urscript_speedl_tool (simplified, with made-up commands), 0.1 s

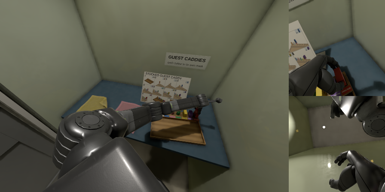R 362 246 -108, 68 -55 48, -54 -82 -17, 50, tips 15 14 124, 24 79 125, 6 80 125, -10 40 66, -22 39 59. L 415 593 476, 28 96 -11, -16 -6 -99, 40, tips 15 -18 124, 24 -73 126, 7 -72 126, -10 -43 56, -22 -42 51. Base. Head 48 43. Camera 689, 0 68 74, 100 0 0

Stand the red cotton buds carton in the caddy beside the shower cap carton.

right: speedl(in_tool([0.000, 0.000, 0.000, 0.00, 0.00, 0.00]), a=5)
right: rq_move(122)
right: set_thumb([0.000, 0.000, 0.000])
right: set_index([0.000, 0.000, 0.000])
right: set_middle([0.000, 0.000, 0.000])
right: set_ring([0.000, 0.000, 0.000])
right: set_little([0.000, 0.000, 0.000])
left: speedl(in_tool([0.000, 0.000, 0.000, 0.00, 0.00, 0.00]), a=5)
left: rq_move(187)
left: set_thumb([0.000, 0.000, 0.000])
left: set_index([0.000, 0.000, 0.000])
left: set_middle([0.000, 0.000, 0.000])
left: set_ring([0.000, 0.000, 0.000])
left: set_little([0.000, 0.000, 0.000])
set_base([0.000, 0.000, 0.00])
set_head([0.00, 0.00])
